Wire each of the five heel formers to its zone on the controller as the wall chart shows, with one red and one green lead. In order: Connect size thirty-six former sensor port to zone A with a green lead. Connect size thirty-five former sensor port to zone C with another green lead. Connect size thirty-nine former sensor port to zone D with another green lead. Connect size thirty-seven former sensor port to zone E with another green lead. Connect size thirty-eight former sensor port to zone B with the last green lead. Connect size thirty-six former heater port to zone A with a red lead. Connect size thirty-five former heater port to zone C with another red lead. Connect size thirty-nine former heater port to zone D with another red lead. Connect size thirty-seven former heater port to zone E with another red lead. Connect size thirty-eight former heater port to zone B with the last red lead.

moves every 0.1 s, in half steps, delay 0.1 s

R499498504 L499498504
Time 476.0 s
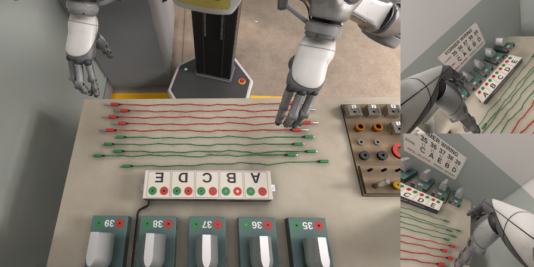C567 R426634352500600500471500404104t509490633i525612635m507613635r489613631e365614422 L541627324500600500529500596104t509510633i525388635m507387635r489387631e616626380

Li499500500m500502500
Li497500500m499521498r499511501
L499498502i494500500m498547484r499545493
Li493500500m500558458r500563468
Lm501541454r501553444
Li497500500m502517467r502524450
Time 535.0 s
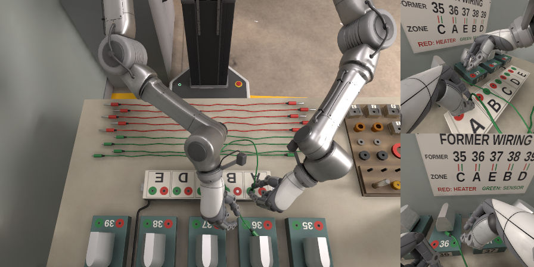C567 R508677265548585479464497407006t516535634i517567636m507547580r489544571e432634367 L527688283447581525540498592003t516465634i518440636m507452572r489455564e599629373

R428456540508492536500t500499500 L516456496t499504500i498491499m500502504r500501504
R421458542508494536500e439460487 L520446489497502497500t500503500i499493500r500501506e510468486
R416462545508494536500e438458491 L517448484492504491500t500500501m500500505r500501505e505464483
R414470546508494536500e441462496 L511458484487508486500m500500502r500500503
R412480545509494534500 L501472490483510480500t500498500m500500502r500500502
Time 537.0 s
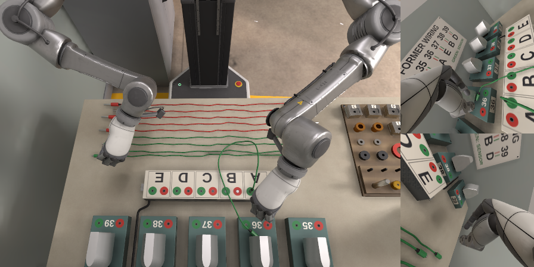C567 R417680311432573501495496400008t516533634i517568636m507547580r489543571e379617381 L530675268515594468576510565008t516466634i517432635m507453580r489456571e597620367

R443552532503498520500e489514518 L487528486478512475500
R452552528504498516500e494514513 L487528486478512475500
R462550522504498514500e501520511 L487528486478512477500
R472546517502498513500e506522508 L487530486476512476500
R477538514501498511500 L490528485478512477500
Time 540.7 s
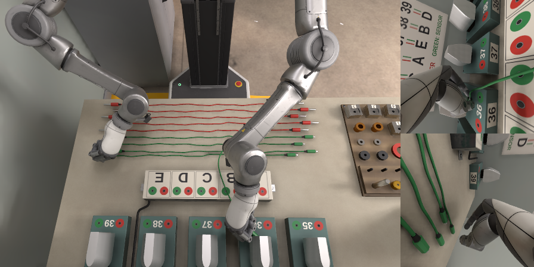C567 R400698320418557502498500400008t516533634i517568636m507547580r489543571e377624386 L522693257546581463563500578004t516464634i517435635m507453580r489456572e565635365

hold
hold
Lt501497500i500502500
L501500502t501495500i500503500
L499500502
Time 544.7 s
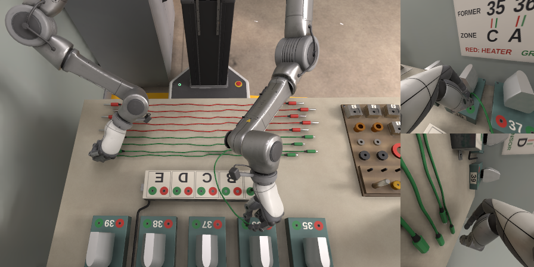C567 R400698320418557502498500400008t516533634i517568636m507547580r489543571e377624386 L522685261461587469437500578000t517458634i518440635m507452570r489455562e562651378

L501496502
hold
hold
hold
L507504506498500508500
L510508507496500513500
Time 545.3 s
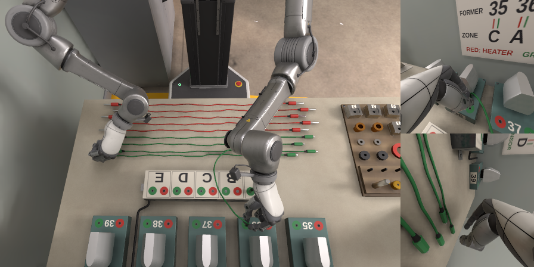C567 R400698320418557502498500400008t516533634i517568636m507547580r489543571e377624386 L522685261461586469438500578000t517458634i518440635m507452570r489455562e563652379

L509508507497500510500
L503504503
L501506502
L501506502
L501504502
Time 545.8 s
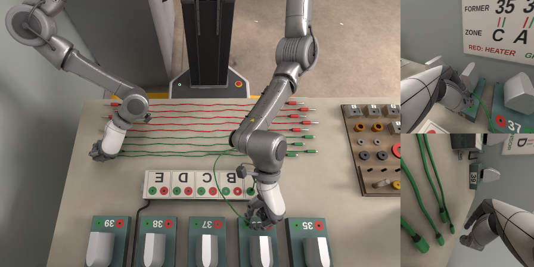C567 R400698320418557502498500400008t516533634i517568636m507547580r489543571e377624386 L523687261456584467438498578000t517458634i518440635m507452570r489455562e563653380

L501504502
L501506502
L501506502
Lt501492498i501507498
Lt501491497i501508497m500499499
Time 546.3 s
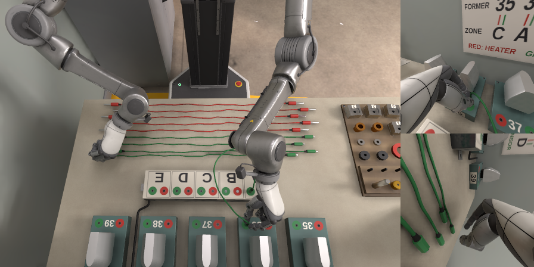C567 R400698320418557502498500400008t516533634i517568636m507547580r489543571e377624386 L523689261456584467438498578000t517458634i518440635m507452570r489455562e563653380

Lt501489496i501510496r500499499
L503504503t501488496i502512496m500499498
Lt501486495i502514495
L501506502t501486495r500500499
L499508502t501486495
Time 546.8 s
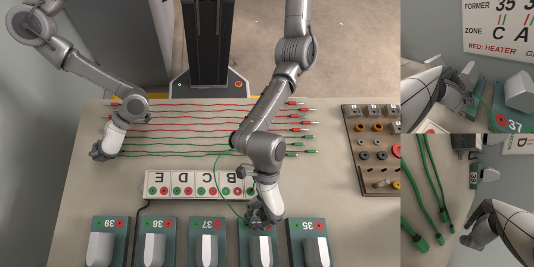C567 R400698320418557502498500400008t516533634i517568636m507547580r489543571e377624386 L523689261456584467438498578000t517457634i517440635m507451568r489454561e563653380

L500510500500500500500t501486495
L502512501t501486495
Lt501486495i502512495
Lt501490497i502509497r500500501
L503506503t501493498i501506498m500501502r500501502
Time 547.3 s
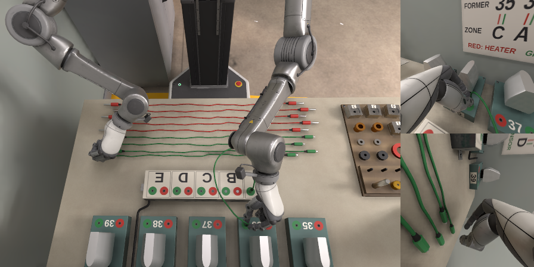C567 R400698320418557502498500400008t516533634i517568636m507547580r489543571e377624386 L523689261456583467438498578000t517457634i518440635m507451568r489454561e563653380

L501504502t501493498m500501504r500501503
L501502502
L503500503t501493498m500501503r500501502
hold
Lt501491497i501508497r500500501
Lt501490497i502509497m500500499
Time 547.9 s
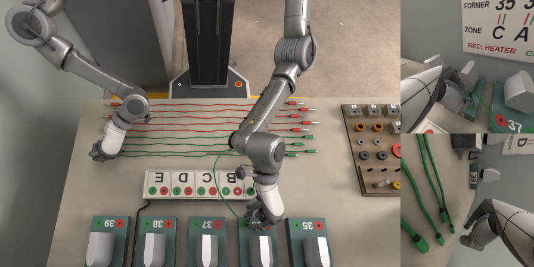C567 R400698320418558502498500400008t516533634i517568636m507547580r489543571e377624386 L523689261456583467438498578000t517457634i518440635m507453573r489455564e563653380

Lt501489496i502510496r500499499
Lt501489496i502511496m500499498
L501498502t500494498i500507498m500500501r500500501
L502496501t499503499i499499499m500502504r500502505
Lt499509500i499493500m500501504r500501506
L499498502t498509500i499492500m500500503r500501506
Lt499508501i499493501m500500502
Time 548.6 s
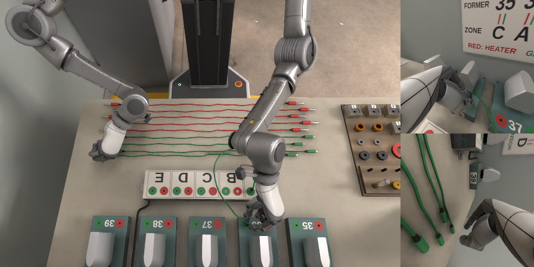C567 R400698320418557502498500400008t516533634i517568636m507547580r489543571e377624386 L523689261456584467438498578001t516462634i517436635m507454575r489456569e563653380

L499496502t499503500i499497500m500500502
L499498502m500500502
Lm500500502
Lm500500502
Lm499500502
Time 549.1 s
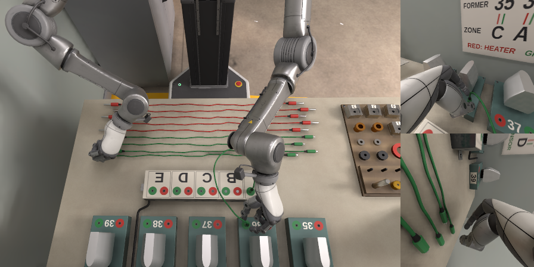C567 R400698320418557502498500400008t516533634i517568636m507547580r489543571e377624386 L522689261456584467438498578008t516467634i516431635m507454579r489456571e562653380

Li500501500
hold
Lt500499500i500500501
L502496499t500496500i500503500
Li500505500
L502496501i501506500
Lt501497500i501505500
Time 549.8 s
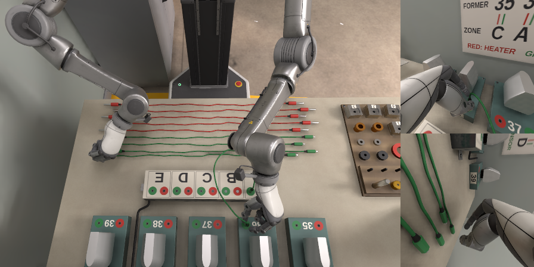C567 R400698320418557502498500400008t516533634i517568636m507547580r489543571e377624386 L522689260456584467438498578003t516464634i517435636m506453580r489456571e562653380

Li501505500
Lt500497501i500505500
L503500503t500497501i500505500
L505502506t500498500i500502500
L503506505t500495498i501505498
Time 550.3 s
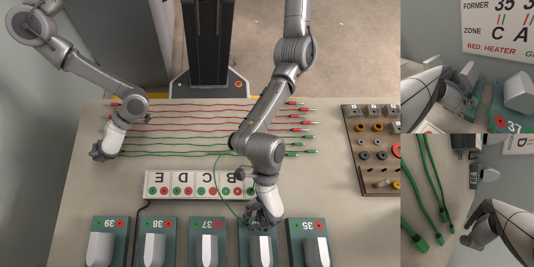C567 R400698320418557502498500400008t516533634i517568636m507547580r489543571e377624386 L522689260456584467438498578000t517461635i517441636m506453580r489456571e562653380

L503510503t501491496i502510496m501500497r500500497
L503512503t501487495i502513494
L503514503t501487495m500500496r500500497
L501516504t501487496i502513495m500500497r500500497
L501520504t501489497i502511497m500500497r500500497
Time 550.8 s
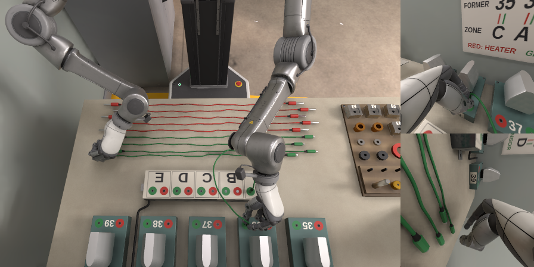C567 R400698320418557502498500400008t516533634i517568636m507547580r489543571e377624386 L522690261456583466438498578000t517460634i518442635m507453576r489456568e562653380

L503522503t500494498i501507498m500500497r500500497
L503524503
L503524503t501493498m500499498r500499498
L503524503
hold
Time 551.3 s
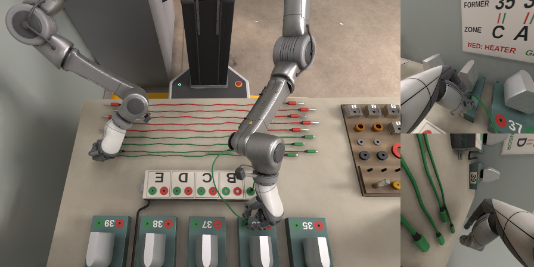C567 R400698320418558502498500400008t516533634i517568636m507547580r489543571e377624386 L522690260456583466438499578000t516462634i518443635m507452572r489455564e562653380

hold
L505524506t501492498m500500501r500500501
L507526506
L503524503
L502524501
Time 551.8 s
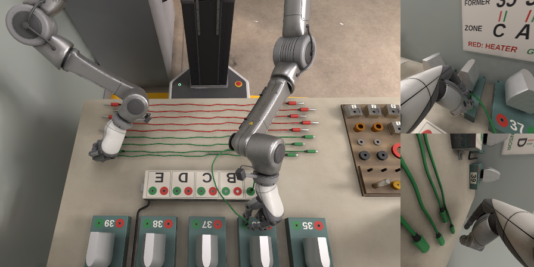C567 R400698320418557502498500400008t516533634i517568636m507547580r489543571e377624386 L523691260456583466438499578000t517462634i518443635m507452573r489455564e562653380

L499524502
L497524503
L496524505
L498522508
L500524506
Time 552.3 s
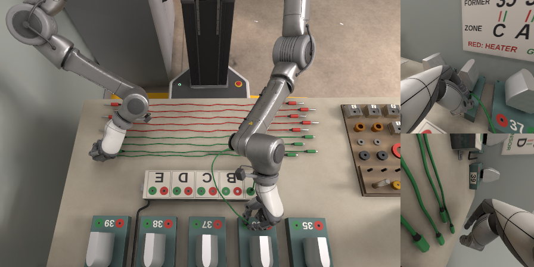C567 R401698320418557502498500400008t516533634i517568636m507547580r489543571e378624386 L523691261456583466438499578000t517461634i518443635m507452573r489455564e561653380

L501524502e499496498
hold
hold
hold
L501518502t500496499i500504499
L501514502t500499500i500500501
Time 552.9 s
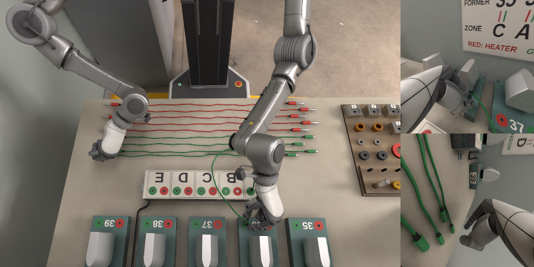C567 R400698320418557502498500400008t516533634i517568636m507547580r489543571e378624386 L523691261456583466438499578000t517461634i518442635m507452573r489455564e562653380

L501510502500500500500t500501500i500499500
L501506504
L501500502t500501500i500500499
L503490503i500500499
L511468512t500503499i500496499
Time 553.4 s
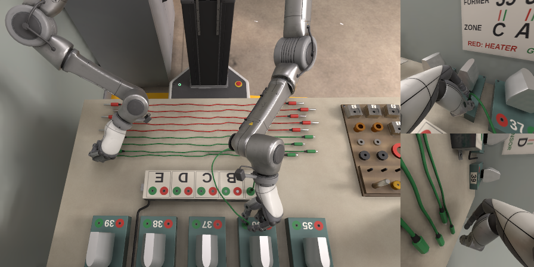C567 R400698320418558502498500400008t516533634i517568636m507547580r489543571e377624386 L523691260456583467438498578003t516464634i517440636m507452573r489455564e563653380

L521448521t499505499i499492499m500500502r500501503
L528438527502502494500t499504500i499493500r500501505
L529436531504506487500t500501501m500500502r500501505e538490496
L526444532507508477500t500498501m500500502r500500504e536482490
L522454533511512470500m500500502r500500502
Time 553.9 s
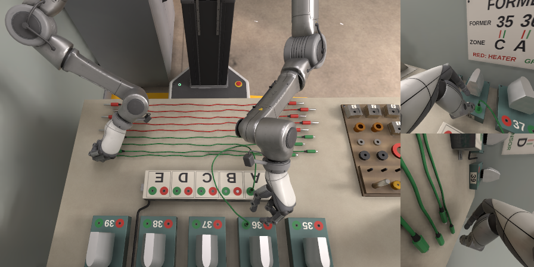C567 R400698320418557502498500400008t516533634i517568636m507547580r489543571e377624386 L530676267463588469440503580009t516468634i517433635m507452576r489457570e572653381

L519456535513514468500t500499500m500500502
L521458537511512468500m500500502
L524462540512512466500m500500502
L523470542514514467500m500500502
L525480543514514467500
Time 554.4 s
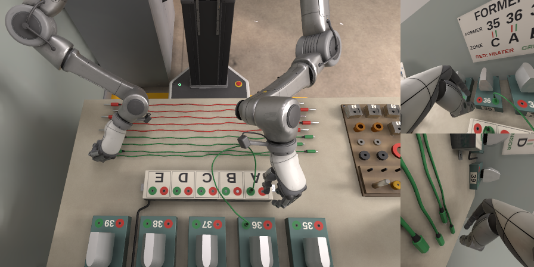C567 R400698320418557502498500400008t516533634i517568636m507547580r489543571e377624386 L536666278489598482452511587008t516467634i517432635m507452579r489456571e579648379

L523490542512512466500m500501502
L522498540512512466500
L521506537512512464500e519484493
L524514540512512464500
L525520543514512467500
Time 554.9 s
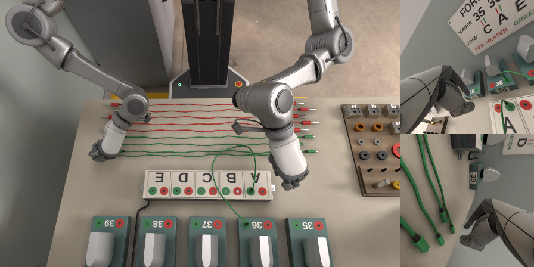C567 R400698320418557502498500400008t516533634i517568636m507547580r489543571e377624386 L543666288517598491465515593008t516467634i517432635m507453581r489456571e584646378

L525524545513512468500
L525524545511512468500
L525524543512512466500
L521524542514512467500
L521526537512512466500
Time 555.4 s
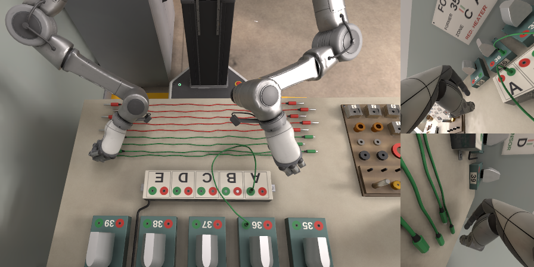C567 R400698320418557502498500400008t516533634i517568636m507547580r489543571e377624386 L551673300546589498481512597008t516467634i517432635m507453581r489456571e590646381

L519528535511512468500e513494499
L518528532511512468500
L518532530511510468500
L521546535510508474500
L525560543508508479500
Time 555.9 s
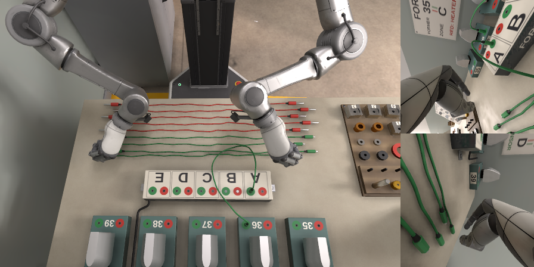C567 R400698320418557502498500400008t516533634i517568636m507547580r489543571e377624386 L558682309573569499496505600008t516467634i517432635m507453581r489456571e594646383

L524562540507508483500
L518558530506506485500
L513550520506504487500e495508509
L508540515503504490500e494506505
L504522509
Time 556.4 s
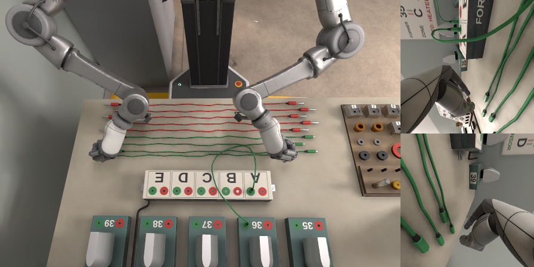C567 R400698320418557502498500400008t516533634i517568636m507547580r489543571e377624386 L563697317582558498502501600008t516467634i517432635m507453581r489456571e595650388

L501508504501500498500
hold
hold
L502514501501500502500
L502530499
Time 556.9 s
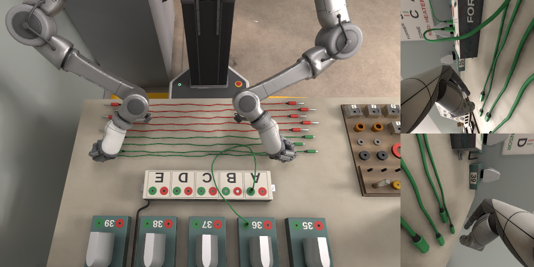C567 R400698320418557502498500400008t516533634i517568636m507547580r489543571e377624386 L563699317582558499502500600008t516467634i517432635m507453581r489456571e594651389

L502534499
R500500500 L501528498
R500510500 L500516494
R500522500 L499506489
R501526498498498501500 L501500490
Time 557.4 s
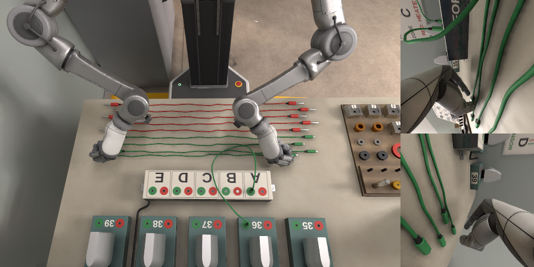C567 R400700320418557502498500400008t516533634i517568636m507547580r489543571e378624386 L563706315582558499501500600008t516467634i517432635m507453581r489456571e592653390

R502526499 L502498494
R501524502500500500500 L501502498
R499520502 L502506501
R499516502 L501508502
R501512502 L501508502
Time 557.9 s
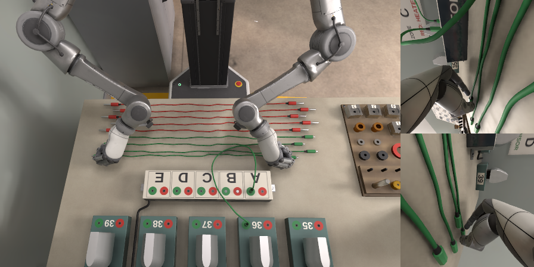C567 R400706319418557501498500400008t516533634i517568636m507547580r489543571e380629386 L563707314582558499502500600008t516467634i517433635m507453581r489456571e591653389

R501508502e506500493
hold
Li500500501
hold
R501506502t500502500i500498500 L501506502t500498500
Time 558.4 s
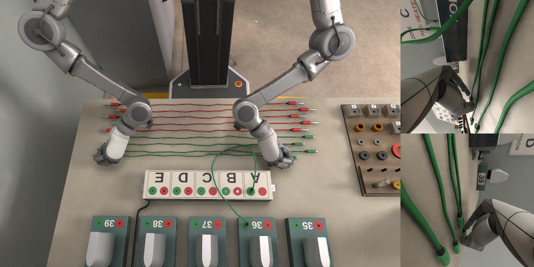C567 R400707319418557501499499400008t516533634i516568636m507547580r489543571e381629385 L563707314582558499502500600008t516467634i516433636m507453581r489456571e591653389

R501504504t501505500i501495500 L501504504t501495500i501503500
R500502506i501494500 L502500507i501506500
R500502506t501506500i501493500 Lt501494500i501507500
Rt501506499i501492499 Lt501494500i501508499
Rt501507499i501491499 Lt501495500i501509499
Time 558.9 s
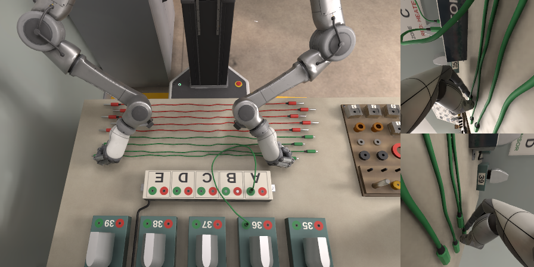C567 R400707319418557501499499400003t516536635i517564637m507547580r489543571e381629386 L563707314582558499502500600001t516462635i517436637m507453581r489456571e591653389

Rt501507500i501491499 Lt500498499i501505499
Rt500503499i501495498 Lt501494498i502509497m500500498r500500499
R501500502t501507497i502491496m500500499r500500499 L501500502t501489496i502513495m500500496r500500497
R503488503t501511496i502487495m500500496r500500497 L497488503t501487496i502515495e502492492
R507474504t501513495i502486495 L493474504t501487496m500500496r500500497
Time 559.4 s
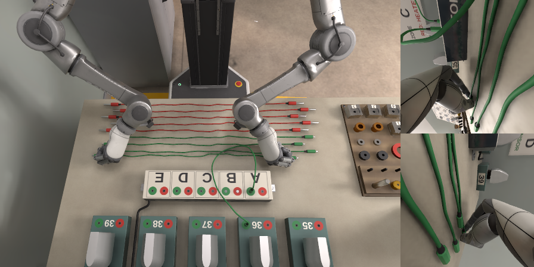C567 R401706320418557501499500400000t516538635i517561636m507547579r489543570e381628386 L562706314582558499502500600000t517461635i517439636m507453577r489456568e592653389

R510462503t501511497i502489497m500500496r500500497 L493462504t501489497i502512496m500500497r500500497
R510462503t501508498i501493498m500500497r500500497 L493464504t500493498i501508497m500500497r500500497
R506476502t500506498i501494498m500500497r500500497 L497476503t501494498i501506498m500500497r500500497
Ri501493498m500500497r500501497 L499492502m500500497r500499498
Rm500501498 Lm500499498
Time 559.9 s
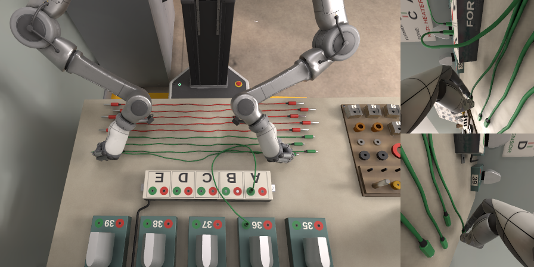C567 R402699320418557501499500400000t516538634i517561636m507547574r489543566e379625385 L561699315581558499502500600000t516462635i517438636m507453573r489456564e592651387

Rr500501499 Li501507498
hold
R506488500498500491500 L500488500499500510500
R514472496498502477500 L497474495497498524500
R519462491497502468500 L496464493497496532500
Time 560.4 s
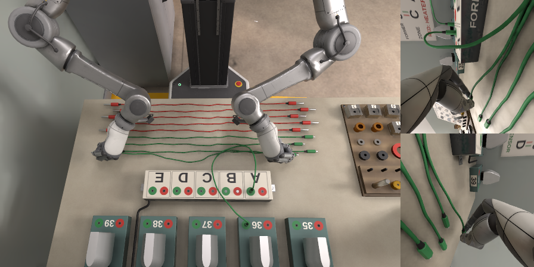C567 R404697319423564501498499400001t516537634i517561636m507548572r489545564e377624386 L560697314576565499501501600000t516462634i517438636m507452572r489455564e594650388

R521462492497502466500e475470507 L498462493498496535500e528486504
R524464490497504466500e477472508 L498462493498498535500
R524466488496504463500e479476508 L496464491496498534500
R527468487496502463500 L496468491496498534500
R529470487495502465500 L495470490499498533500
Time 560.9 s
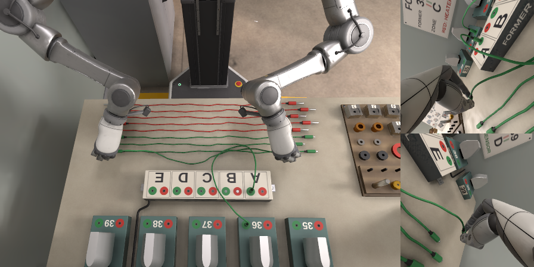C567 R411690316445584501495497400001t516537634i517561636m507548572r489545564e371617389 L558689311554584499498502600000t516462634i517438636m507452572r489455564e601648390

R528474489497502466500 L495476490499498533500
R522480490497502466500 L495482490496498534500
R522484490495502465500 L496486491496498534500
R521488492495504465500t501507498 L496488491498496535500
R521488492498504464500e487496515 L496490491498496535500
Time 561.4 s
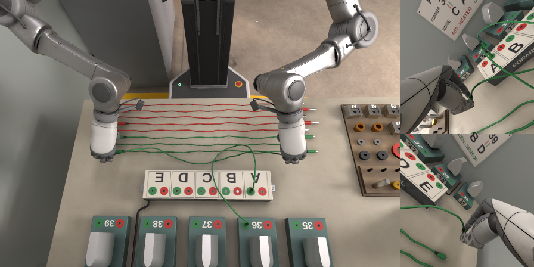C567 R419685312475597498492496400001t516537634i517561636m507548572r489545564e366615393 L555685308524597498495503600000t516462634i517438636m507452572r489455564e606648394

R524490490498502464500e490498514 L496492493496498534500
R524492488495502465500e492504514 L496492491496498534500
R526494489495502465500t501508498i501491497m500500499r500501499 L496494491496498534500
R528494489495502465500t501510498i501490497m500500498r500501498 L496496491496498534500
R529496487496504463500t502511497i502489496m500500497 L496500493498498535500e509506519
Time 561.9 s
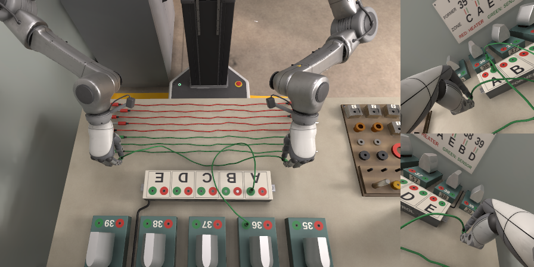C567 R427683308508600496488497401001t516537634i517561636m507548571r489545564e363615397 L552683305492600497492503600000t516462634i517438636m507452572r489455564e609650400

R526498489496504463500t502510498i502491497r500501498 L496500493498498535500
R522502490495502465500t501508498i501492497 L498502491496496534500t501493498
R519508493497502466500t501509497i501491497 L498506491496496534500
R519512493497502468500t502511496i502489496 L496510493496498534500
R517524492496502472500t502512496i502488496m500501499 L496524493497498530500
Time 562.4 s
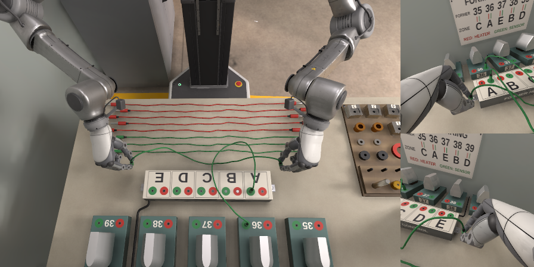C567 R435684305540591493485499401000t516538635i517561636m507548569r489546561e363621402 L550684302460591494489501599000t517462634i517438636m507452572r489455564e611653407

R515546492496502476500t502510497i502489496r500500499 L498544491497498524500
R509554492497502482500t502511497i502488496 L498552493497498518500t501492498i501509497r500499500
R503548497498502487500t502513496i502487495 L499548498499498512500t502491498i502510497m500500499r500499499
R504532501498502491500t502511497i502489496 L498534499500498508500t502490497i502511496m500500498r500499498
R512518503t502510498i501490497e514516496 L489518503i502510497
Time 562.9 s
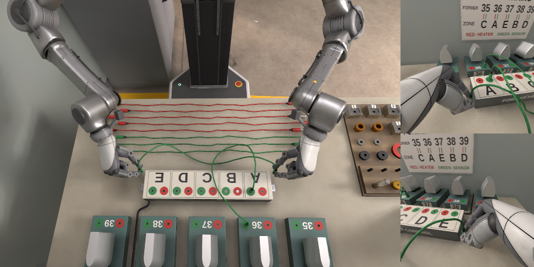C567 R438696302556582491483500401001t516538634i518560636m507549568r489546560e367632406 L549696300444582493487500599000t517462635i517439636m507452571r489454563e607658411

R518506501t501506498i500494498m500499501r500500501 L484506504t501494498i501507498
R516500501m500499502r500499502 L485502502m500500501r500500501
R512498501i501493498m500499503r500499503 L489500501
R512498501t502507498 L487498502t501492498i501508497
Rt502509498i502491497 Lt502491498i502510497
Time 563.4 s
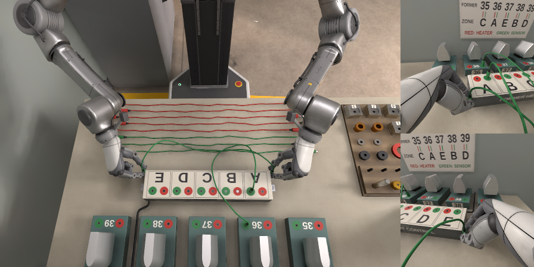C567 R441697302556582490483500402001t516537634i517561636m507548571r489545563e370636405 L546697300444582492487500599001t516462634i517438636m507452571r489454563e605660412

R510498503t502510498i502490497m500500499r500500499 Lt502490497i502511496m500500499r500500499
Rt502511497i502489496m500501498r500501498 Lt502490497i502513496m500500498r500500498
Rt502512497i502488496m500501497 Lt502488496i502514495m500499497r500499498
Rt502513496i502487495r500501498
R501486502t503521492i504478491m500499500r499500500 L497488503t503479493i504522491m499500500
R489470503501496498500t504531487i506469485 L512474503499500502500t504470487i506532484
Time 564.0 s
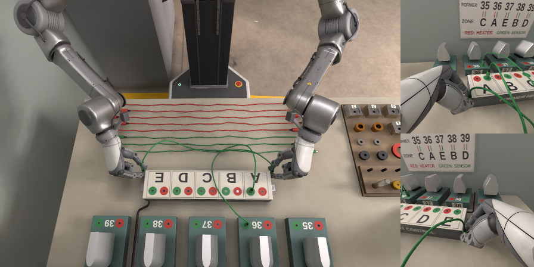C567 R441697302556582490482500402001t516538634i517561636m507549569r489546561e370636405 L546697300444582492486500599000t517461634i517438636m507451568r489453561e604660412

R485444502500492500500t504531486i506469484m499500500 L516448502499496502500t504470487
R489418501500490500500t504528488i505471486m500501499r500500499 L510424503500490500500t503474489i505528487m500500499
R509406498500488500500t504525490i505474488 L506410495500488500500t502482494i503520492r500500499
R529408492500486500500t504528488i505471486m500500499 L507410481500488500500t503480493i503522491
R556428481500480500500t504525490i505474488e511430439 L513426462500482500500t503477491i504526489e494478455
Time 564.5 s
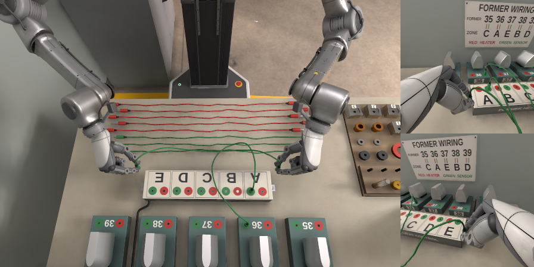C567 R440679302557582494491499400000t517539634i517560636m507549568r489546561e363618400 L548680299444582488479501598000t517461634i518439636m507451568r489453560e607657409

R577458472502474501500t503523491i504477490 L517450442500474500500t503479492i503523490m500500499
R590478468502474501500t503519493i503480492 L521472427500470500500t502485495i502516494
R597486467500476500500t503522492i503477490 L524484417500470500500t503484494i501518493
R598488470499476502500t504525490i505474488 L524490415500470500500t504481493i499521491
R596490471499476502500t504528488i506471486 L526492416498470499500t504477491i503523490
